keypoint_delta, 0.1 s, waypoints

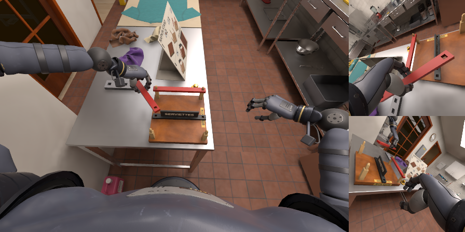R 332 504 305, -31 91 28, -68 -42 61, 34, tips 15 22 125, 24 71 126, 6 72 125, -10 40 66, -21 39 60. L -144 494 428, 0 100 1, -83 1 -55, 21, tips 15 -27 124, 24 -64 125, 6 -64 126, -10 -43 56, -22 -42 51. Base. Head 5 60. Camera 676, 0 87 50, 100 0 0

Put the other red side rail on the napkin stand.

R499500500506501498499498503t500500500i500501500r500500499l500500500 L518501479514501504487501493t501486496i499506498m499508497r500500500l500500500 B500500501 E505498
